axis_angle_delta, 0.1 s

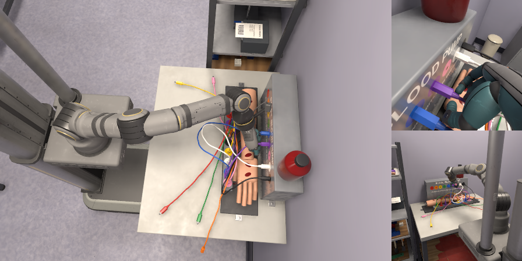R 676 -2 970, 47 15 -87, -1 -99 -17, 6, tips 15 26 91, 15 54 92, 6 36 60. Base. Camera 481 -314 1901, -3 35 -94, 100 7 -1

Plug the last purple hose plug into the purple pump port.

position: -0.4 -0.2 0.8; gripper: 0.5; thumb: 0.0 0.0 0.0; index: 0.0 -0.1 -0.1; middle: 0.0 0.0 0.1
base: 0.0 0.0 0.0
